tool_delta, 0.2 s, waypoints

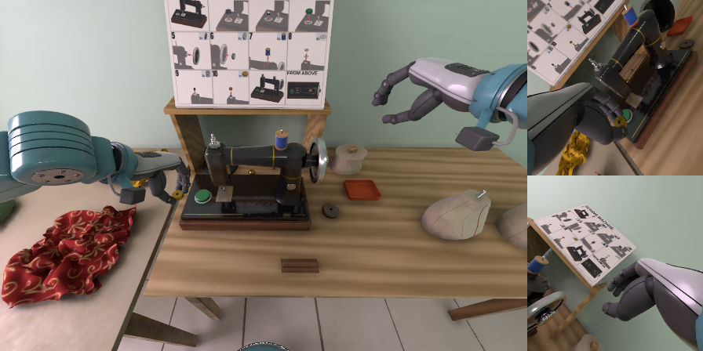R 236 173 349, -18 81 55, -25 -58 78, 22, tips 15 28 124, 23 65 126, 7 65 125. L -196 334 270, 0 100 0, -32 0 -95, 19, tips 15 -29 124, 24 -62 125, 7 -62 125. Base. Head 0 46. Camera 540, 0 72 70, 100 0 0

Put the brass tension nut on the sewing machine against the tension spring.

R500500500i500500500m500500500 L502495484500499480485t500495499i499503499m500502499 B500500500
